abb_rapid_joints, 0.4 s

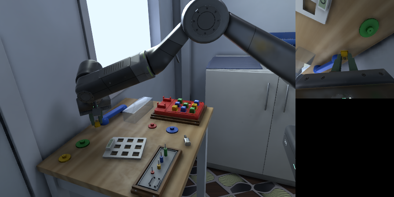R joints -14 70 39 -23 61 70, 833 54 46, 27 -29 -92, 73 69 0, 18. Torso joints 377. Camera 372 647 430, 35 -85 -39, -94 -34 -8
MoveAbsJ [-14.1,69.6,39.4,-23.1,61.2,70.2], vmax, fine, tool0;
g_MoveTo 17.9;
Set_torso [376.6];

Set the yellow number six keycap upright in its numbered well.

MoveAbsJ [-11.4,57.7,54.2,-21.2,56.4,59.8], vmax, fine, tool0;
g_MoveTo 12.1;
